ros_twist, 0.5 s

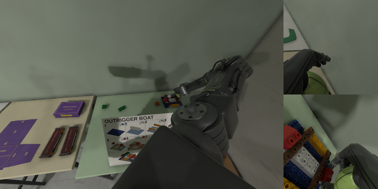R 208 -721 48, -24 -27 -93, 78 -63 -2, 16, tips 15 24 124, 15 65 125, 6 45 62, -10 43 56, -22 42 51. L 575 163 556, 41 -84 -37, -89 -45 4, 96, tips 15 12 123, 21 -106 124, 4 -106 125, -13 -107 122, -28 -104 102. Base. Head -50 46. Camera 74 -63 690, 45 -53 -72, -76 -64 0

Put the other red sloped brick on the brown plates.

right_twist: {linear: {x: 0.000, y: -0.006, z: 0.001}, angular: {x: 0.00, y: 0.00, z: 0.05}}
right_gripper: {position: 0.001}
right_thumb: {thumb_x: 0.000, thumb_y: 0.000, thumb_z: 0.000}
right_index: {index_x: 0.000, index_y: 0.000, index_z: 0.000}
right_middle: {middle_x: 0.000, middle_y: 0.000, middle_z: 0.000}
right_ring: {ring_x: 0.000, ring_y: 0.000, ring_z: 0.000}
right_little: {little_x: 0.000, little_y: 0.000, little_z: 0.000}
left_twist: {linear: {x: 0.000, y: 0.000, z: 0.000}, angular: {x: 0.00, y: 0.00, z: 0.00}}
left_gripper: {position: 0.096}
left_thumb: {thumb_x: 0.000, thumb_y: 0.000, thumb_z: 0.000}
left_index: {index_x: 0.000, index_y: 0.000, index_z: 0.000}
left_middle: {middle_x: 0.000, middle_y: 0.000, middle_z: 0.000}
left_ring: {ring_x: 0.000, ring_y: 0.000, ring_z: 0.000}
left_little: {little_x: 0.000, little_y: 0.000, little_z: 0.000}
cmd_vel: {linear: {x: 0.000, y: 0.000}, angular: {z: 0.000}}
head: {pan: 0.00, tilt: 0.00}
